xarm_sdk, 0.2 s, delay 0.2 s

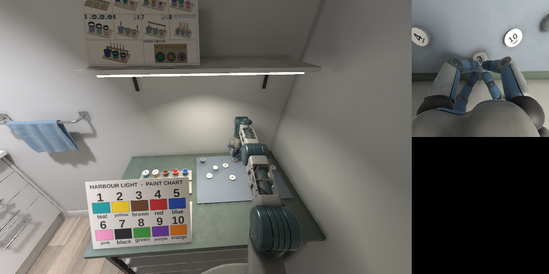R 783 -57 869, 5 0 -100, 68 73 4, 17, tips 0 -18 158, 18 0 158, 0 18 157, -18 0 157. Base. Camera 28 161 1565, 81 -1 -59, -2 -100 0
arm.set_servo_cartesian([782.7, -57.1, 868.5, 177.6, 2.1, 136.6])
arm.set_gripper_position(91)
arm.move_thumb(0.0, -18.0, 157.6)
arm.move_index(18.0, 0.0, 157.6)
arm.move_middle(0.0, 18.2, 157.3)
arm.move_ring(-18.4, 0.0, 157.3)
base.move(0.0, 0.0, 0.0)

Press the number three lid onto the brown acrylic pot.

arm.set_servo_cartesian([783.9, -59.5, 865.9, 177.7, 2.4, 136.5])
arm.set_gripper_position(92)
arm.move_thumb(0.0, -18.2, 157.7)
arm.move_index(18.4, 0.0, 157.7)
arm.move_middle(0.0, 18.0, 157.7)
arm.move_ring(-18.4, 0.0, 158.0)
